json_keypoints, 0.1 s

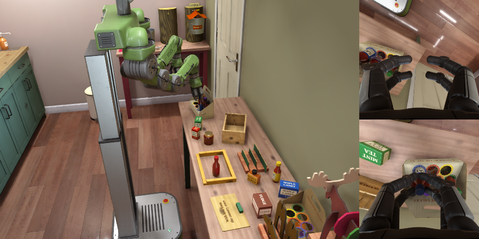R 419 304 966, 16 2 -99, -15 99 -1, 0, tips 18 -9 145, 18 6 144, -18 18 147, -18 -15 147. L 311 496 1031, 0 0 -100, -43 90 0, 26, tips 19 21 131, 18 -21 130, -18 -22 130, -18 22 131. Base. Camera 99 -1435 1879, 9 85 -52, 99 -14 -4
{"right": {"points": [400.7, 302.6, 1084.7, 420.8, 294.5, 966.3, 417.8, 314.3, 966.1], "thumb": [18.3, -9.0, 145.2], "index": [18.4, 6.2, 144.3], "middle": [-18.4, 18.0, 146.9], "ring": [-18.4, -15.3, 147.0]}, "left": {"points": [311.6, 496.2, 1151.3, 301.5, 517.2, 1031.3, 321.2, 475.3, 1031.3], "thumb": [18.5, 21.3, 130.7], "index": [18.4, -21.0, 130.4], "middle": [-18.4, -21.6, 130.2], "ring": [-18.4, 21.6, 130.6]}, "base": [0.0, 0.0, 0.000]}

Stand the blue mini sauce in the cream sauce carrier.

{"right": {"points": [401.2, 302.8, 1062.7, 421.5, 295.2, 944.2, 418.5, 315.0, 944.1], "thumb": [18.3, -2.4, 142.3], "index": [18.4, -2.9, 140.3], "middle": [-18.4, 1.1, 140.8], "ring": [-18.4, 1.6, 140.1]}, "left": {"points": [311.6, 495.9, 1151.4, 301.5, 517.1, 1031.4, 321.4, 474.9, 1031.3], "thumb": [18.5, 22.1, 131.4], "index": [18.4, -21.1, 130.4], "middle": [-18.4, -21.7, 130.1], "ring": [-18.4, 21.7, 130.5]}}
